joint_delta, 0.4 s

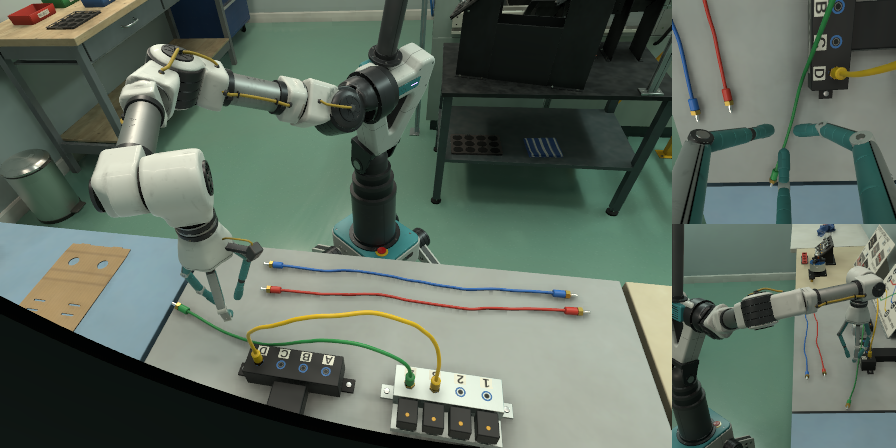R joints 45 125 -40 82 -63 93 -124, 327 -678 104, -8 -2 -100, 10 -100 1, 27, tips 0 -20 199, 17 10 199, -17 10 199. Torso joints 165. Base. Camera 814 -771 712, -58 42 -70, 65 76 -8

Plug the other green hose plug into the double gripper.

R458517438466391537293499i500500500m500500500 B500500500
